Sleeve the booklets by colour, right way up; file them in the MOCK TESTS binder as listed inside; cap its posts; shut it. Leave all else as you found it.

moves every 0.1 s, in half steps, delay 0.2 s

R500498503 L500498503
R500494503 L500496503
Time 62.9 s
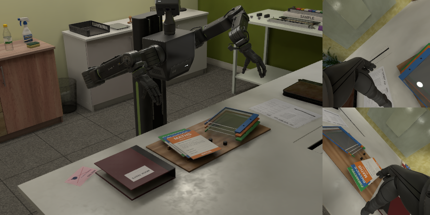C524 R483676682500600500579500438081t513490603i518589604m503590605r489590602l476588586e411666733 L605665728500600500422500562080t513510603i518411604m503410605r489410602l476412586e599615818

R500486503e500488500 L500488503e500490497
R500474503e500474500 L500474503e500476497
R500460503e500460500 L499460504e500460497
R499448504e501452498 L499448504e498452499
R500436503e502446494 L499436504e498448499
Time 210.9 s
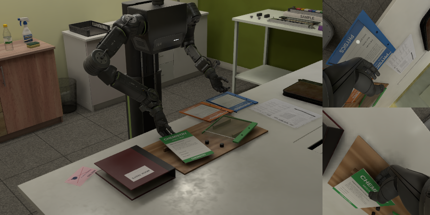C524 R503712665565518426489598513020t513523604i517556605m503556605r490557602l477558592e425633687 L582698778556487418483402504022t513478604i518443605m504443605r489443602l477441592e530660881

R500498500t500504500i500495500m500494500r500494500l500494500
Rt500504500i500495500m500494499r500494500l500494500
Rt500504500i500495500m500494499r500494500l500494500
Rt500504500i500495500m500494500r500494500l500494500
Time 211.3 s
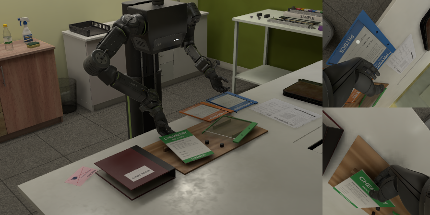C524 R503712665565517426489599513011t513528604i517551605m503550606r490551602l477551592e425633687 L582698778556487418483402504022t513478604i518443605m504443605r489443602l477441592e530660881

Rt500504500i500494500m500495500r500495499
Rt500504500m500499500
Rt502516493i499492496m500496497r500497499l500497500
Rt504532482i499484491m501491495r501495498
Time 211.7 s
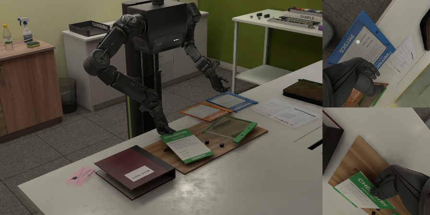C524 R503712665565517426489599513001t513531605i517545606m503544606r489544603l477544592e425633687 L582698778556487418483402504022t513478604i518443605m504443605r489443602l477441592e530660881

Rt507541469i498478485m501487492r501493497
Rt507539472i499477486
Ri499474485m500486492l500499500
Rt503529482i498479489m500489494r501496498
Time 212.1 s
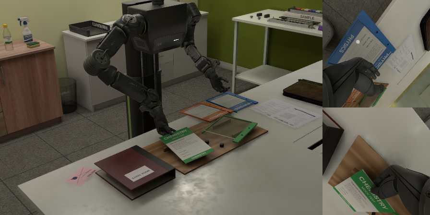C524 R503712665565517426489599513000t514535603i517545605m504544605r489543602l477542592e425633687 L582698778556487418483402504022t513478604i518443605m504443605r489443602l477441592e530660881

Rt500511495i500492497m500497498r500499500
Rt499499500i500501500m500501500r500502500l500501500
Rt499499500m500502500r500502500l500502500
Rt500499500i499502500m500502500r500502500l500503500
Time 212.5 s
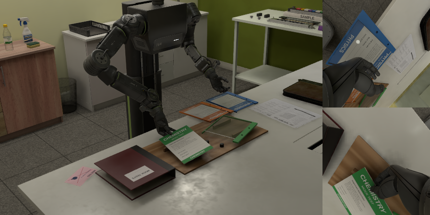C524 R503712665565517426489599513000t515535603i518546606m504544605r489541602l477541592e425633687 L582698778556487418483402504022t513478604i518443605m504443605r489443602l477441592e530660881

Rt500500499i500503500m500502500r500501499l500504500
Rt500496500i500506500m500507500r500504499l500507500
Rt499490500i500508500m500509500r500511499l500514500
Rt499491501m499507500r500511500l500510500
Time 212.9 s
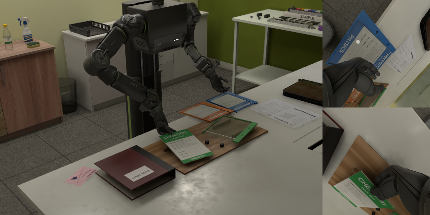C524 R503712665565517426489599513003t514532604i517548606m504547605r489546603l477544592e425633687 L582698778556487418483402504022t513478604i518443605m504443605r489443602l477441592e530660881

Rt499495501r501510499
R500498503502500501500r501503500l500503499
R500500500509500511500r501499500
R503502497520500520500r500497501l500502500
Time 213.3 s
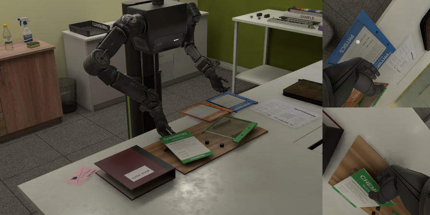C524 R503712665565517426489599513020t513523604i517556606m504556605r489558602l477555592e425633687 L582698778556487418483402504022t513478604i518443605m504443605r489443602l477441592e530660881

R505502497526498528500
R505502497528498529500
R505504497529498531500
R504502495529500528500
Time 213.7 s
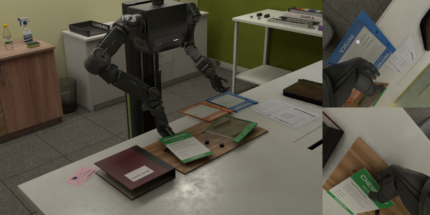C524 R503713664563530428479595522020t513523605i517556606m503556605r490557602l477558592e427630685 L582698778556487418483402504022t513478604i518443605m504443605r489443602l477441592e530660881

R504500498521500518500
hold
hold
hold
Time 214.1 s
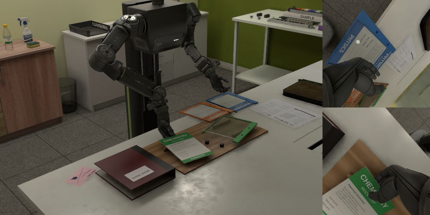C524 R504714664557552436464585538020t513523605i517556606m503556605r490556602l477558592e432626682 L582698778556487418483402504022t513478604i518443605m504443605r489443602l477441592e530660881

hold
R490492515r500499499
R478484526500500503500
R472474532506500508500
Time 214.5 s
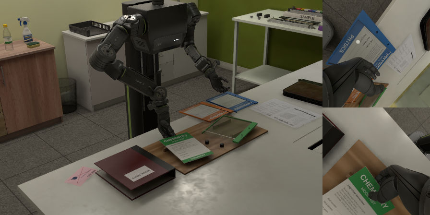C524 R504714664556553436464585538020t513523605i517556606m503556605r490556602l477558592e433626682 L582698778556487418483402504022t513478604i518443605m504443605r489443602l477441592e530660881

R475470529512500513500
R479468524521500518500r500501501
R482468521526500522500
R483468520526498525500
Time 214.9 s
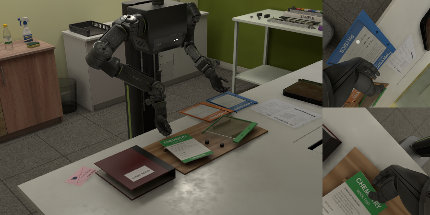C524 R499710669553559439459581542020t513523605i517556606m503556605r490555602l477558592e429623683 L582698778556487418483402504022t513478604i518443605m504443605r489443602l477441592e530660881

R486468519524498524500
R490478515517500517500
R496488507511500509500
hold
